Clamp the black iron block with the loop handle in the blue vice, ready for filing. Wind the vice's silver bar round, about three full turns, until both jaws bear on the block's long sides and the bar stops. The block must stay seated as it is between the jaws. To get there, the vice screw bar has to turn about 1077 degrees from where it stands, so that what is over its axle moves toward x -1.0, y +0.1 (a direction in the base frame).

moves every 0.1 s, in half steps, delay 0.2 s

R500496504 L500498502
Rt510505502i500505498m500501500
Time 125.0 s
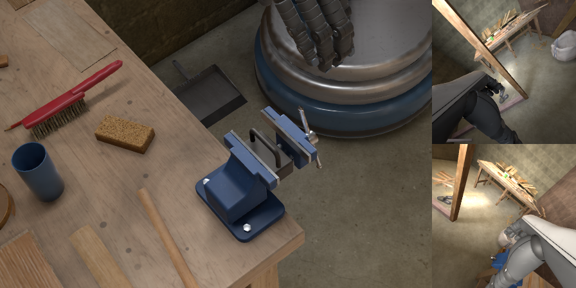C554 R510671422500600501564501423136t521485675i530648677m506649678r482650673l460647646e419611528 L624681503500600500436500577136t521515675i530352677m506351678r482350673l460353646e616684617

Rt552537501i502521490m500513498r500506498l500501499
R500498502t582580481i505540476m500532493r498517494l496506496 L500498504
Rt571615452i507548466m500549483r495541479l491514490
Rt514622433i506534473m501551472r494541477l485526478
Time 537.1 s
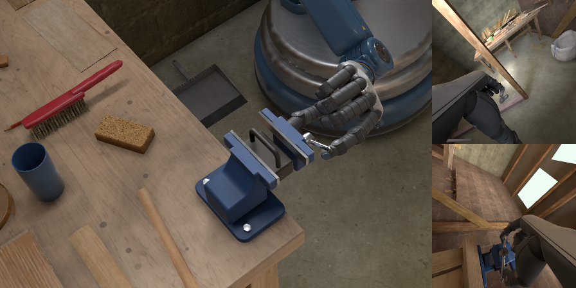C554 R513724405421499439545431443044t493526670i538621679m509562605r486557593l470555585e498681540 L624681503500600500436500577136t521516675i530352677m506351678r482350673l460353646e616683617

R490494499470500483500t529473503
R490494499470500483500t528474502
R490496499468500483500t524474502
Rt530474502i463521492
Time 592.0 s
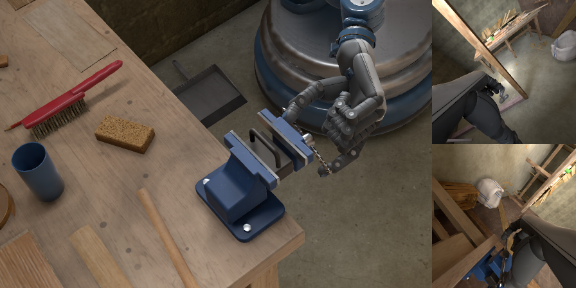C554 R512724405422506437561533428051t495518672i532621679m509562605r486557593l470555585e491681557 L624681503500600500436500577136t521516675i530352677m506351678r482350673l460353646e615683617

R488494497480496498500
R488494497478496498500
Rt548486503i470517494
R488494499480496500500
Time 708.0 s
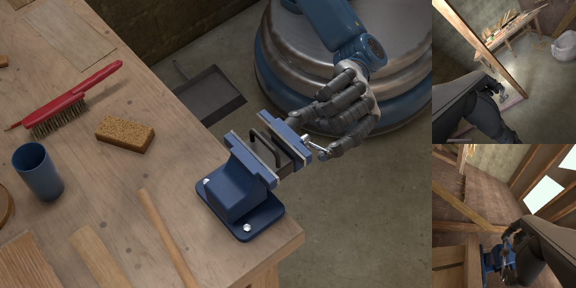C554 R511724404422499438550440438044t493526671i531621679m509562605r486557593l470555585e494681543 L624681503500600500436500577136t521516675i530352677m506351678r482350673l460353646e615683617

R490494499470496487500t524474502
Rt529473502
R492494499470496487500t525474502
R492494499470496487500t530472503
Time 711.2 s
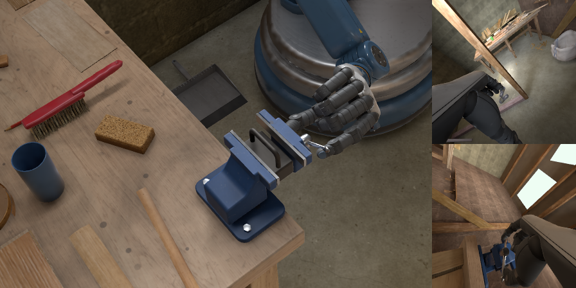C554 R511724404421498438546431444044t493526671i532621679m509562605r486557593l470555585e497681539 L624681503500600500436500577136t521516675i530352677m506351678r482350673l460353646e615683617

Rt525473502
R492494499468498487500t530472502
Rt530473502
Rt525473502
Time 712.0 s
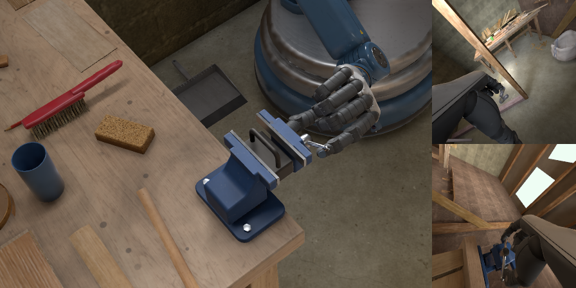C554 R511724404422498438545429446044t493526670i532620679m509562605r486557593l470555585e498681539 L624681503500600500436500577136t521516675i530352677m506351678r482350673l460353646e615683617

Rt530474503
R492494499468498487500t526474502
Rt531473502
R490494499468498487500t530473502
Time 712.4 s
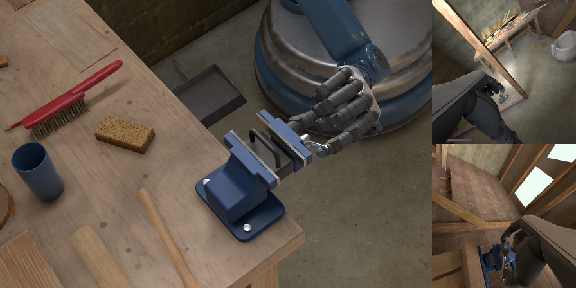C554 R512724404421498438544428446044t493526671i531621679m509562605r486557593l470555585e499681538 L624681503500600500436500577136t521516675i530352677m506351678r482350673l460353646e615683617

Rt526473502i467532488
Rt531472503
R492494499468498487500t530473503
Rt525473502
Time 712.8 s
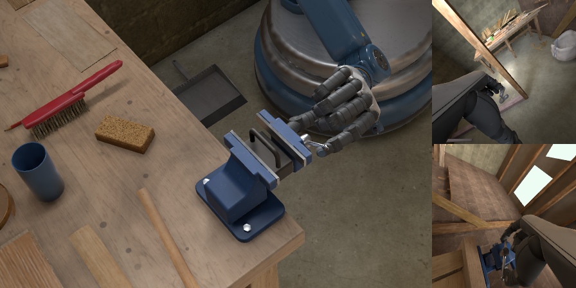C554 R512724404422498438543427447044t493526670i532621679m509562605r486557593l470555585e499681538 L624681503500600500436500577136t521516675i530352677m506351678r482350673l460353646e615683617

Rt531473502
R490496499469498489500t529473502i467533488
Rt527473502
R490494499468498487500t525474502
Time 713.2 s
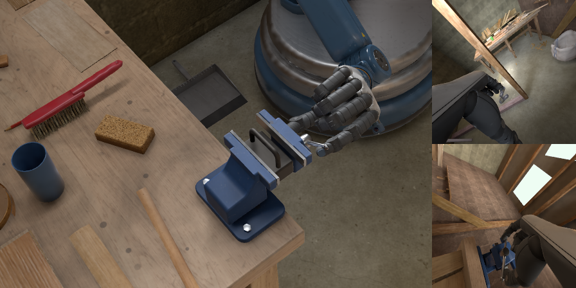C554 R512724404422498438543426448044t493526670i531621679m509562605r486557593l470555585e499681538 L624681503500600500436500577136t521516675i530352677m506351678r482350673l460353646e615683617

Rt529473502
R492496499469500489500t528473502
R492494499469500489500t525474502
R492494499468500487500t524473502
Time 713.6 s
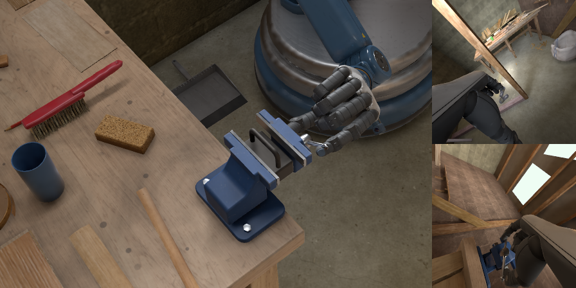C554 R512724404422499438542425449044t493526670i532621679m509562605r486557593l470555585e499681537 L624681503500600500436500577136t521516675i530352677m506351678r482350673l460353646e615683617

R492494499468498487500t531473503
R490494499468498487500t526473502
Rt524474502
R490494499469500489500t531473503
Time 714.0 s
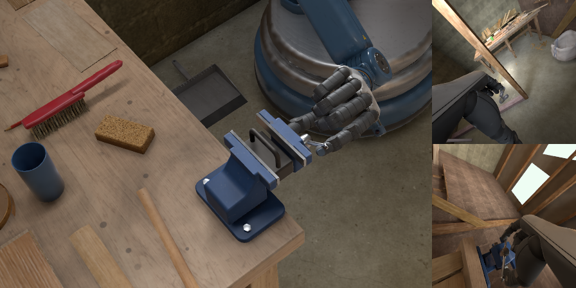C554 R512724404421498438542424450044t493526670i532621679m509562605r486557593l470555585e500681536 L624681503500600500436500577136t521516675i530352677m506351678r482350673l460353646e615683617

R492494499468500487500t530472503i467532488
Rt526473502
R490494499468498487500t531472502
Rt529473502
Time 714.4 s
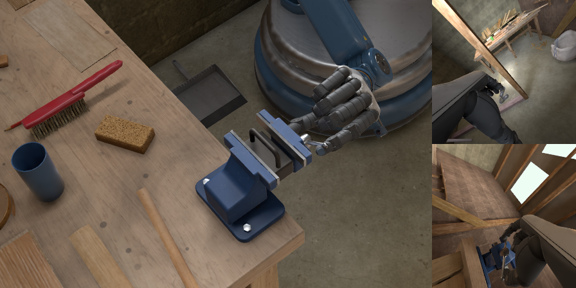C554 R512724404421498438541423451044t493526671i531621679m509562605r486557593l470555585e501681536 L624681503500600500436500577136t521516675i530352677m506351678r482350673l460353646e615683617

R490494499468500487500t526473502
Rt525473502
R490494499469500489500t529473502
R492494499468500487500t528473502
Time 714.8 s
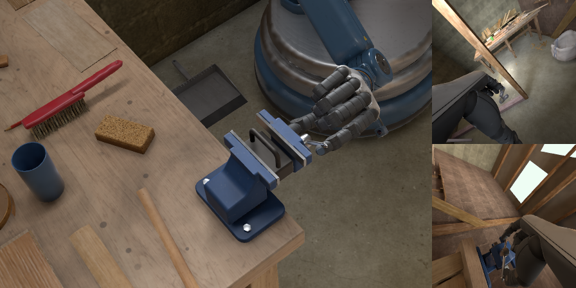C554 R512724404422498438540422452044t493526670i532621679m509562605r486557593l470555585e501681536 L624681503500600500436500577136t521516675i530352677m506351678r482350673l460353646e615683617

Rt525473502
R492494499468498487500t530473502
Rt528472502
Rt525474502
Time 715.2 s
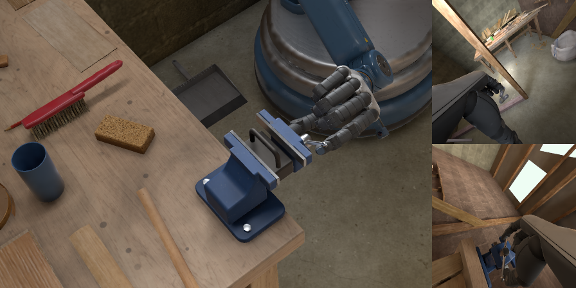C554 R512724404421498438539421453044t493527670i532621679m509562605r486557593l470555585e502681535 L624681503500600500436500577136t521516675i530352677m506351678r482350673l460353646e615683617

Rt524473502
Rt531473503
Rt525473502
R490494501469500489500t524474502
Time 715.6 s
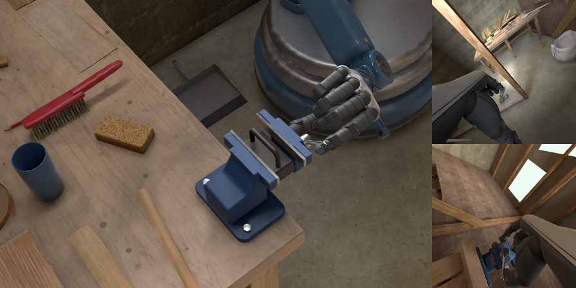C554 R512724404422498438539421453044t493526670i531621679m509562605r486557593l470555585e502681535 L624681503500600500436500577136t521516675i530352677m506351678r482350673l460353646e615683617

Rt530472502
R492494499t525474502
R492494501470498487500t530472503
R492494501468498487500t525473502
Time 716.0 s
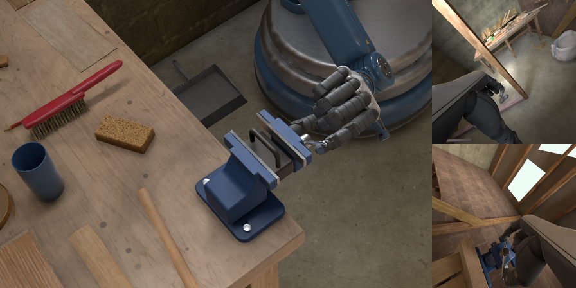C554 R512724404421497439539420454044t493526670i531621679m509562605r486557593l470555585e503681534 L624681503500600500436500577136t521516675i530352677m506351678r482350673l460353646e615683617

R492494499468498487500t528473502
Rt524473502
R490494501470498487500t530473502
R490494499468498487500t528472502
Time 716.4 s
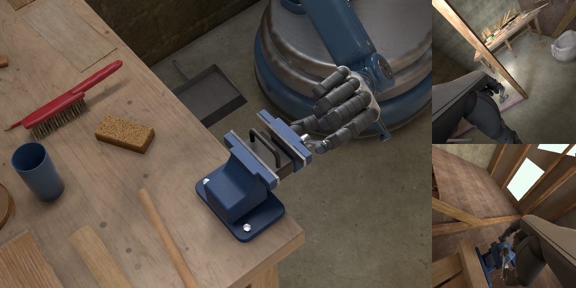C554 R512724404421497439538419455044t493527670i532621679m509562605r486557593l470555585e503681534 L624681503500600500436500577136t521516675i530352677m506351678r482350673l460353646e615683617

Rt524473502
R492494499469500489500t530473502i467531488
R490494499469500489500t531473503
R490494499469500489500t526473502
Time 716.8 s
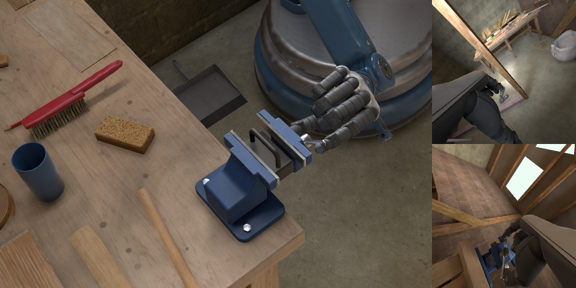C554 R512724404422498438537418456044t493526670i532621679m509562605r486557593l470555585e503681534 L624681503500600500436500577136t521516675i530352677m506351678r482350673l460353646e615683617

R490494501469500489500t524474502
R490494501469500489500t525474502
R490494501468500487500t531473503
Rt529473503
